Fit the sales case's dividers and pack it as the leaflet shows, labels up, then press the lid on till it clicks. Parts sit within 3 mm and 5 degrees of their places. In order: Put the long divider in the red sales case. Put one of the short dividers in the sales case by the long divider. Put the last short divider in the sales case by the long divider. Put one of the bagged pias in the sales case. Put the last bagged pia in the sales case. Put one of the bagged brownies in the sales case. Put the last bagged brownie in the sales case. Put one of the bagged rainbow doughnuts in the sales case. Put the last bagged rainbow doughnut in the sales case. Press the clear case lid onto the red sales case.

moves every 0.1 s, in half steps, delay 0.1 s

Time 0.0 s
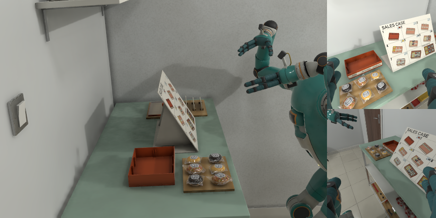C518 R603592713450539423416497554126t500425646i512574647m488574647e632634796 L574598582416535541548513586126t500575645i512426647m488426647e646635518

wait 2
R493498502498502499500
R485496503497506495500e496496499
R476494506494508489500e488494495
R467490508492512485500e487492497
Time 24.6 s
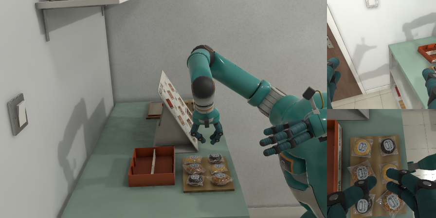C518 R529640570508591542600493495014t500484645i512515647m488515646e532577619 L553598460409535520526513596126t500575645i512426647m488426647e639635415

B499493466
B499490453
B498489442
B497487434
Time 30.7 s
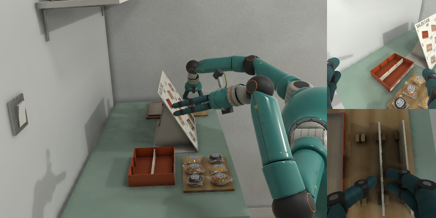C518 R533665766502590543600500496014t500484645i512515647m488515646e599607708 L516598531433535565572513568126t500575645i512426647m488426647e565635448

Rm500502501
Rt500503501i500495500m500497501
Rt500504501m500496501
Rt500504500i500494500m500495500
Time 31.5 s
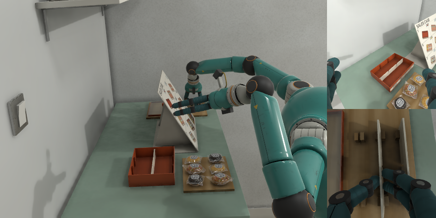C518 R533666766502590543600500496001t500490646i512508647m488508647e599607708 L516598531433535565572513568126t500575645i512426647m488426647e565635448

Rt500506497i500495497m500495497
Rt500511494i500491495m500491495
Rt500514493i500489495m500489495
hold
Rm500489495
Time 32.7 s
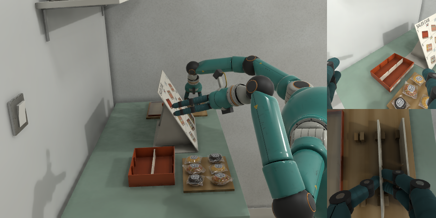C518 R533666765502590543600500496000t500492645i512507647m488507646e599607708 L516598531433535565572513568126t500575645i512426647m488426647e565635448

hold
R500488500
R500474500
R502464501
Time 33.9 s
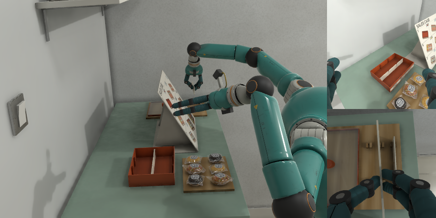C518 R534640758499590544600502499000t500492645i512507647m488507646e604596707 L516598531433535565572513568126t500575645i512426647m488426647e565635448

R513482393505488504500
R513486390505488504500
R512486389505486504500
R510486390503486503500e515486497
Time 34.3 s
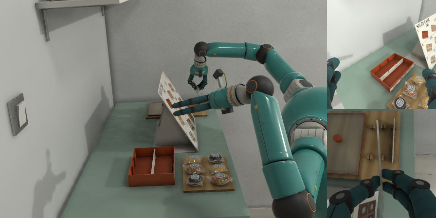C518 R536636735491588547599505509000t500492645i512507647m488507646e615594709 L516598531433535565572513568126t500575645i512426647m488426647e565635448

R506486389502486504500e505482494
R505486388502486504500e497482492
R503484389502486504500e488482490
R499484391503484505500e481478486
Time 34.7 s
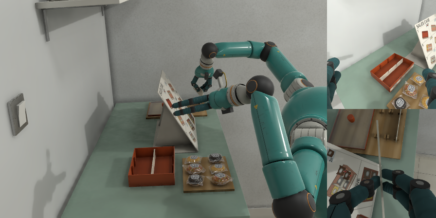C518 R537633711483586548598508520000t500492645i512507647m488507646e617591708 L516598531433535565572513568126t500575645i512426647m488426647e565635448

R496484391502482507500e474476481
R491482392502482507500e467474477
R488480395500482506500e461470472
R485478395500480506500e461468469
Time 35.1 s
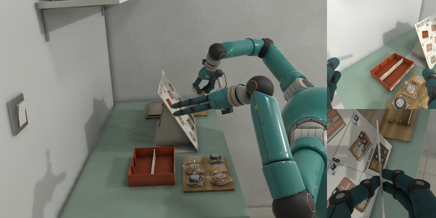C518 R536629688473584548594512532000t500492645i512507647m488507646e611586704 L516598531433536565572513568126t500575645i512426647m488426647e565636448

R482478395502478507500e459470465
R480474398501474508500e455482466
R478468399501472508500e455484466
R484462405502468507500e466478466
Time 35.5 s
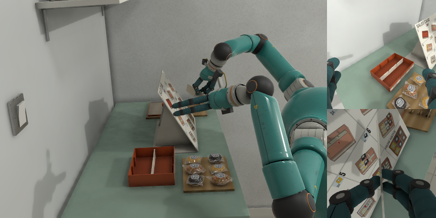C518 R531623665460581543586517547000t500492645i512507647m488507646e602580697 L516598531433536565572513568126t500575645i512426647m488426647e565635448

R492458408505466507500
R507454419505464504500e481488479
R520456428504462501500e489492488
R529464433504462498500
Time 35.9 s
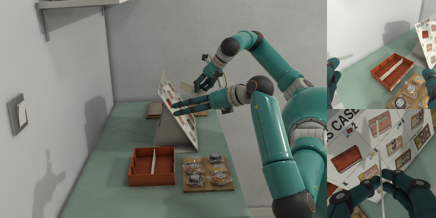C518 R529614645447578534571519568000t500492645i512507647m488507646e596576690 L516598531433535565572513568126t500575645i512426647m488426647e565635448

R532472430505462497500
R520490422505462494500
R501506416504464490500
R474522414503468487500e436514455
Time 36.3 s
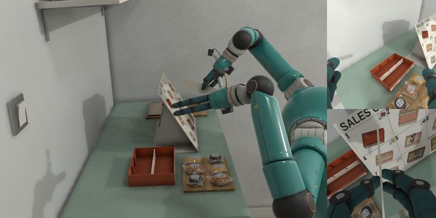C518 R535609629441578521549514586000t500492645i512507647m488507646e594573686 L516598531433535565572513568126t500575645i512426647m488426647e565635448

R454534415503472487500
R439542421503476487500
R432542426504478490500
R427546432502480491500
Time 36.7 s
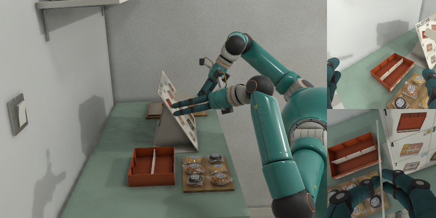C518 R526615610446584511531508595000t500492645i512507647m488507646e579576675 L516598531433536565572513568126t500575645i512426647m488426647e565635448

R423546436502482491500
R420546439502484491500i500489495
R420546439504486493500
R419546441502486494500
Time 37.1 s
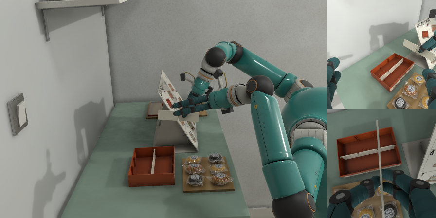C518 R510625596452587506518503598000t500492645i512507647m488507646e566583661 L516598531433536565572513568126t500575645i512426647m488426647e565635448

R419546444502486494500
R424542450502488494500
R436538458501490496500
R452526469501492498500
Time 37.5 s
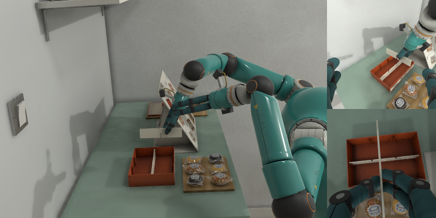C518 R493635584457590504509500600000t500492645i512507647m488507646e558591644 L516598531433536565572513568126t500575645i512426647m488426647e565635448

R469516481501496498500
R484506491500498500500
hold
hold
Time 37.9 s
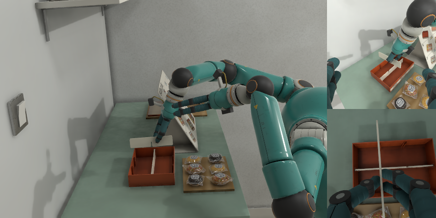C518 R486640579459591503505499600000t500492645i512507647m488507646e556596636 L516598531433535565572513568126t500575645i512426647m488426647e565635448

hold
hold
hold
R501500498
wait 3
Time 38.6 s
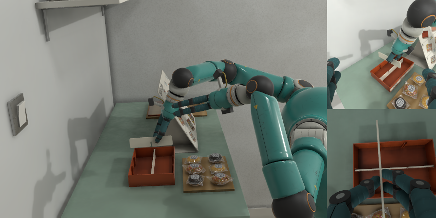C518 R486640579458591503504499600000t500492645i512507647m488507646e556596636 L516598531433535565572513568126t500575645i512426647m488426647e565636448

R500510500
R500524500502500501500
R497540500504502501500
R496552499507502501500
R497558497504502501500
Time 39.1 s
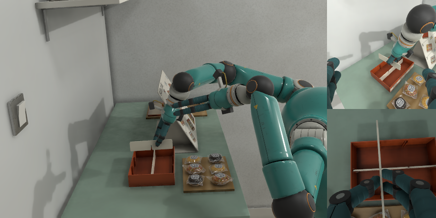C518 R485644579457590504505498600000t500492645i512507647m488507646e555597636 L516598531433535565572513568126t500575645i512426647m488426647e565635448

R497552497503502503500e494518498
R498542499e495510496
R500534500
R500526500
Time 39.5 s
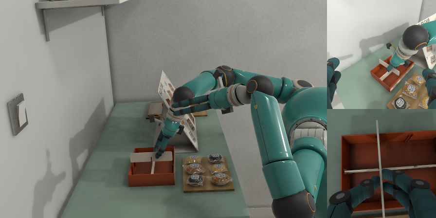C518 R485655578457590507506495600000t500492645i512507647m488507646e554601635 L516598531433535565572513568126t500575645i512426647m488426647e565635448

R500520500
R500510500
hold
R499502502
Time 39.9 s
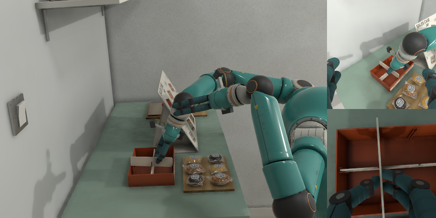C518 R485660578456590507506495600000t500492645i512506646m488507646e553603635 L516598531433535565572513568126t500575645i512426647m488426647e566635448

hold
hold
R500504500
R500506500501500498500
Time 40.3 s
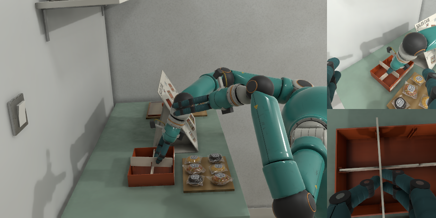C518 R485660578456590507506495600000t500492645i512506646m488507646e553603636 L516598531433535565572513568126t500575645i512426647m488426647e566635448

R500510500
R500512500
R499512502
R499510502
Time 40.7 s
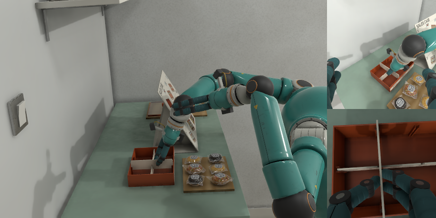C518 R485662578457590508506494600000t500492645i512507646m488507646e553604635 L516598531433535565572513568126t500575645i512426647m488426647e566635448

R499510502
R500512500
R500512500
R500512500
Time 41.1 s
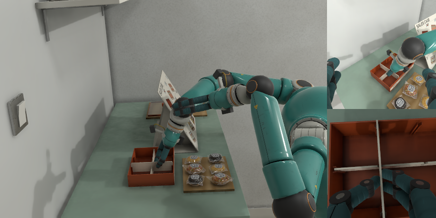C518 R485664578457590508506494600000t500492645i512507646m488507646e552605635 L516598531433535565572513568126t500575645i512426647m488426647e566635448

R500510500
R500510500
R500510500500500497500
R500512500
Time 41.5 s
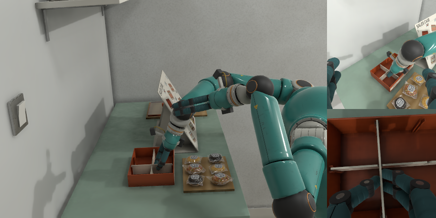C518 R485667578457590508506494600000t500492645i512507646m488507646e552607635 L516598531433535565572513568126t500575645i512426647m488426647e566635448

R499512502
R499512502
R500500500
hold
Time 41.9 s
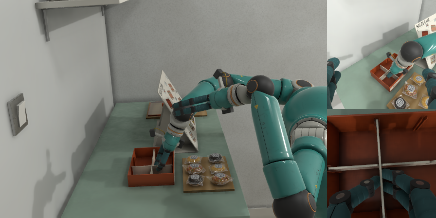C518 R485668578458590508506494600000t500492645i512507646m488507646e552608635 L517598531433535565572513568126t500575645i512426647m488426647e566635448

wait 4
Rt500510496i500490496m500492497
Rt500504499i500496499m500497499
R498500499t500499500i500501500m500501500
Rt500498500i500502500m500502500
R500500500t500497500i500503500m500503500
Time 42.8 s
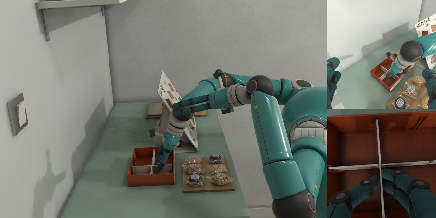C518 R485667578458590508506494600000t500491645i512507647m488508647e552607635 L516598531433535565572513568126t500575645i512426647m488426647e566635448

Rt500496500i500504500m500504500
Rt500494500i500507500m500506500
hold
Rm500504500
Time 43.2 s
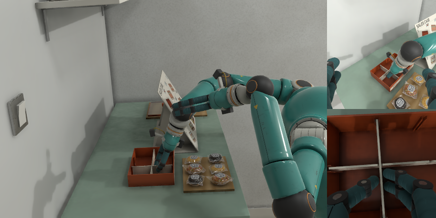C518 R485668578458590508506494600008t500487645i512511647m488512647e552607635 L516598531433535565572513568126t500575645i512426647m488426647e566635448

hold
hold
hold
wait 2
R500488500
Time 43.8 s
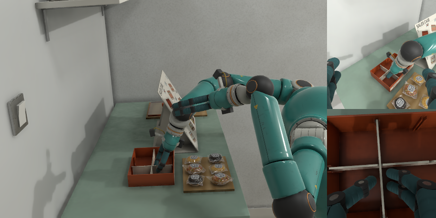C518 R485667578458590508506494600015t500483645i512516647m488515647e552607635 L516598531433535565572513568126t500575645i512426647m488426647e566635448

R500472500
R500454500
R500440500502502501500
R503424503
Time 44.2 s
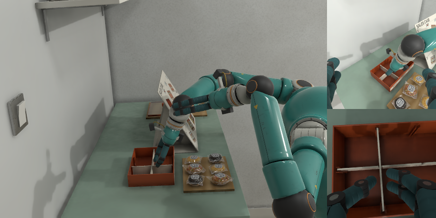C518 R485660578458590508506494600015t500483645i512516647m488515647e553605635 L516598531433535565572513568126t500575645i512426647m488426647e566635448

R509414505500502503500
R530422523495512509500
R553436543493522515500
R564446561493528520500
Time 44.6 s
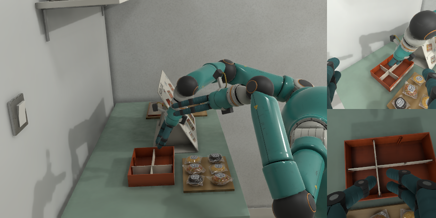C518 R489643582454588509513497599015t500483645i512516647m488515647e555596637 L516598531433535565572513568126t500575645i512426647m488426647e566635448

R569452567493530520500
R564456573493530518500
R558458579494528516500
R550458586494528516500
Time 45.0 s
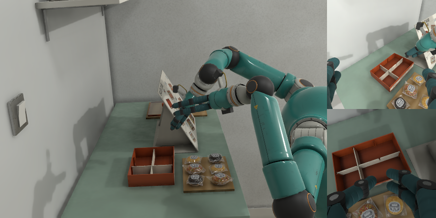C518 R503633596444581515533506594015t500483645i512516647m488515647e563585655 L516598531433535565572513568126t500575645i512426647m488426647e566636448

R545460589495528515500e547470567
R539462592496528510500e549476563
R534462595498526509500e550482562
R526466599499526507500e550490559
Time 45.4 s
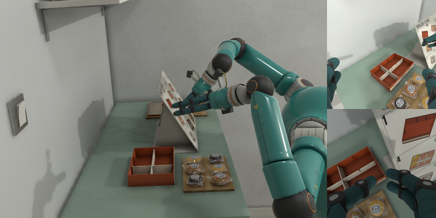C518 R512624616439576524551513585015t500483645i512516647m488515647e573579670 L516598531433535565572513568126t500575645i512426647m488426647e566635448

R520468599502526507500e548494555
R516472601502526504500e543500551
R509472603502526504500e545502549
R505478605503526503500e541506544
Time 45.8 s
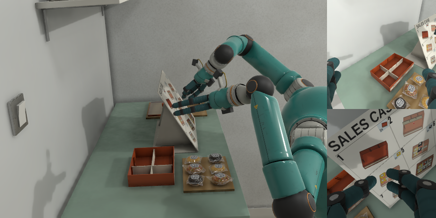C518 R517617638441573535565516574015t500483645i512516647m488515647e584578683 L516597531433535565572513568126t500575645i512426647m488426647e566635448

R504482606502526501500e540510540
R501486606503526500500e535510536
R499494605501526498500
R499500605500526497500
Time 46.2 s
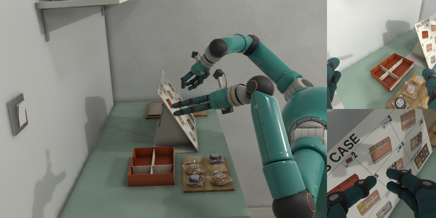C518 R518613662449572547578516561015t500483645i512516647m488515647e592580692 L516597531433535565572513568126t500575645i512426647m488426647e565635448

R501506606501526496500
R502512608501526496500
R505518605500524494500
R510524604500524494500e527518524
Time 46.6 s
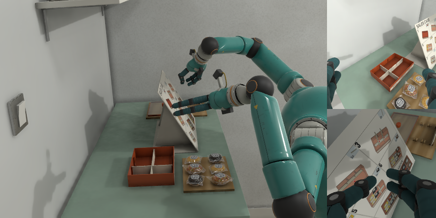C518 R519615685461573556589513545015t500483645i512516647m488515647e598585698 L516598531433535565572513568126t500575645i512426647m488426647e566635448

R516526604500522494500e530516523
R519528601498520496500e530518523
R520530599498520496500
R526534599497520495500
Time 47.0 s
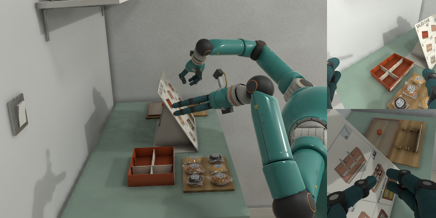C518 R523621707474576560595510529015t500483645i512516647m488515647e604589703 L516598531433535565572513568126t500575645i512426647m488426647e566635448

R529532599497518495500
R531534598500518494500
R531534596500518494500
R531534596497516495500
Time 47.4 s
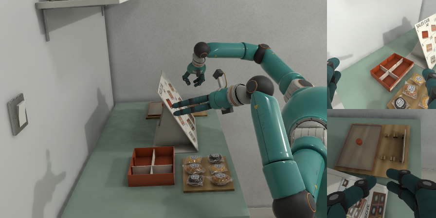C518 R530628729486578562599506516015t500483645i512516647m488515647e610594708 L516598531433535565572513568126t500575645i512426647m488426647e566635448

R533534597495516496500
R535534597495516496500e519512509
R535534594497514497500e515510507
R533530584497512497500e510510506
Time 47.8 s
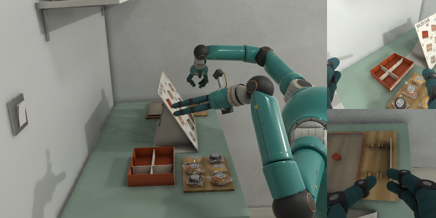C518 R538636750496580560600503503015t500483645i512516647m488515647e614598710 L516598531433535565572513568126t500575645i512426647m488426647e566635448

R528526569498510496500
R519520551500508497500
R512512532500506500500
R505504515
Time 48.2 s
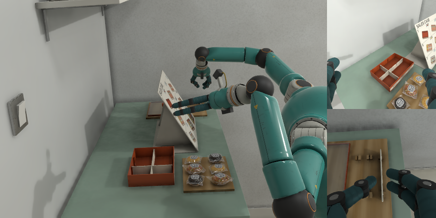C518 R543641763502581559600500496015t500483645i512516647m488515647e615600711 L516598531433535565572513568126t500575645i512426647m488426647e566635448

R502500504500500500500
hold
hold
R498512499
R496528499
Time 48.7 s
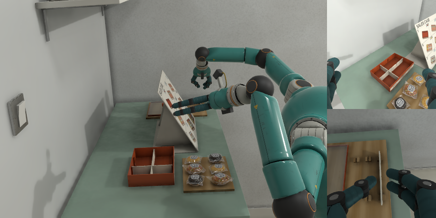C518 R544641765502581559600500496015t500483645i512516647m488515647e615600711 L516598531433535565572513568126t500575645i512426647m488426647e566635448

R496548499
R493564499
R494566500
R496558499500498500500
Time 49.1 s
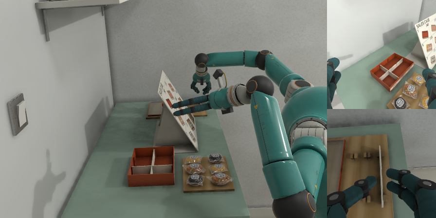C518 R543651764502581559600500496015t500483645i512516647m488515647e614603712 L516598531433535565572513568126t500575645i512426647m488426647e566635448

R498550499
R498546499
R500540500
R500530500
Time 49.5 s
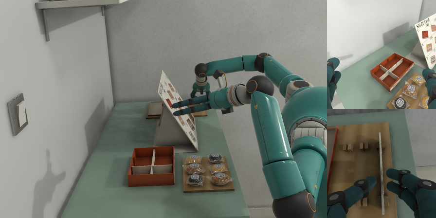C518 R542662764502581559600500497015t500483645i512516647m488515647e614606713 L516598531433535565572513568126t500575645i512426647m488426647e566635448

R500516500
R500504500
hold
Rt500504500i500495500m500495500
Rt500505500i500494500
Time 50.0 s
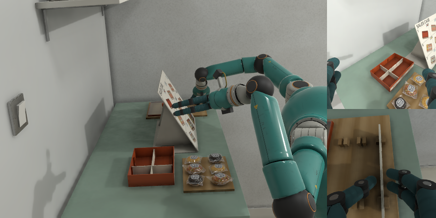C518 R542667764502581559600500497015t500483645i512516647m488515647e613607713 L516598531433535565572513568126t500575645i512426647m488426647e566635448

Rm500495500
Rt500505500i500494500m500494500
Rt500505500i500494500m500494500
Rt500505500i500494500m500494500
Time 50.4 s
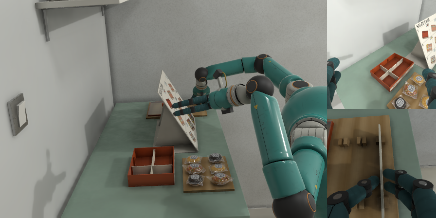C518 R542666764502581559600500497004t500489645i512510647m488510647e613607713 L516598531433535565572513568126t500575645i512426647m488426647e566635448

Rt500501500i500498499m500498499
Rt500505497i500495497m500495497
Rt500511494i500492495m500491495
Rt500514493i500489495m500489495
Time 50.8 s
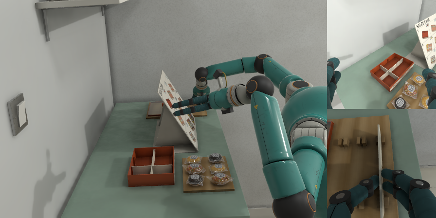C518 R543666764502581559600500497000t500490646i512507647m488508647e613607713 L516598531433535565572513568126t500575645i512426647m488426647e566635448

hold
hold
R498488499
R498476499
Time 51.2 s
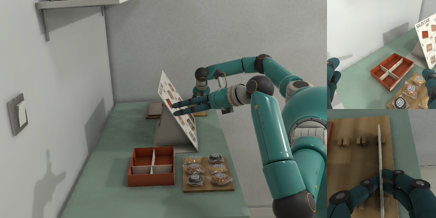C518 R543666764502581559600500497000t500492645i512507647m488507646e613607713 L516598531433535565572513568126t500575645i512426647m488426647e566635448

R500466500
R500458500e498482496
R500446500
R498432499
